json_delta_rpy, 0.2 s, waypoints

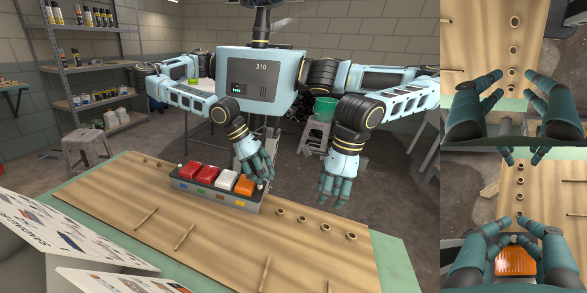R 373 154 115, -3 61 -79, 100 5 0, 8, tips 18 -10 131, 19 13 131, -19 12 131, -19 -13 131. L 384 321 119, 0 0 -100, -100 -6 0, 34, tips 19 25 131, 19 -25 131, -19 -25 131, -19 25 131. Base. Camera 878 236 464, -81 -37 -47, -43 90 4

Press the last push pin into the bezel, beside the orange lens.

{"right": {"position": {"x": -0.1, "y": -0.1, "z": 0.0}, "grip": 0.00, "thumb": {"thumb_x": 0.0, "thumb_y": 5.0, "thumb_z": 0.0}, "index": {"index_x": 0.0, "index_y": -4.0, "index_z": 0.0}, "middle": {"middle_x": 0.0, "middle_y": -4.0, "middle_z": 0.0}, "ring": {"ring_x": 0.0, "ring_y": 4.0, "ring_z": 0.0}}, "left": {"position": {"x": 0.0, "y": 0.2, "z": -0.1}, "thumb": {"thumb_x": 0.0, "thumb_y": -0.5, "thumb_z": 0.2}, "index": {"index_x": 0.0, "index_y": 0.3, "index_z": 0.4}, "middle": {"middle_x": 0.0, "middle_y": -0.5, "middle_z": 0.0}, "ring": {"ring_x": 0.0, "ring_y": 0.2, "ring_z": 0.4}}, "base": {"forward": -0.1, "left": 0.0, "turn_left": 0.0}}
